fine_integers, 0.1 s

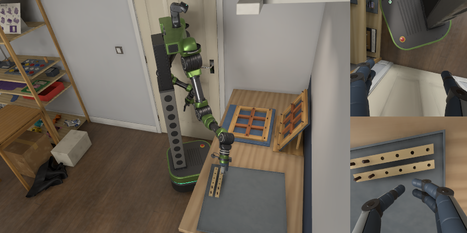R 148 -755 869, 0 2 -100, 48 88 2, 13, tips 0 -16 146, 12 15 147, -12 14 146. L 90 215 684, 7 -3 -100, -92 39 -7, 126, tips 0 75 145, 12 -74 147, -12 -74 147. Base. Camera -142 -1860 2205, 2 80 -60, 98 -13 -13
14804,-75462,86893,-7777,-30410,-289,1293,0,-1562,14570,1151,1476,14663,-1152,1407,14635,8964,21491,68442,-17124,25823,-958,12610,0,7518,14543,1151,-7409,14653,-1151,-7409,14653,0,0,0

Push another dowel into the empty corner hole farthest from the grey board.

10359,-82129,86686,-8840,-30144,-2,1287,0,-1554,14573,1151,1529,14674,-1152,1330,14621,8965,21485,68445,-17124,25823,-947,12610,0,7519,14543,1152,-7410,14652,-1152,-7410,14652,1,2,0
